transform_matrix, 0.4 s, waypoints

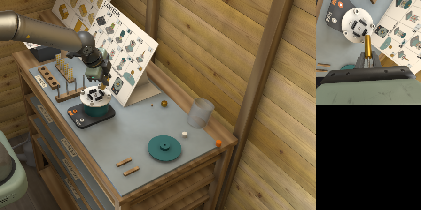R 508 23 202, 44 10 -89, 67 63 40, 21. Camera -62 -975 1100, 48 58 -66, 81 -58 8
matrix: -0.599 0.668 0.442 0.508 0.771 0.629 0.095 0.023 -0.214 0.398 -0.892 0.202; gripper: 0.021

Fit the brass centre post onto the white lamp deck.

matrix: -0.813 0.300 0.498 0.495 0.368 0.929 0.041 0.048 -0.451 0.217 -0.866 0.203; gripper: 0.011
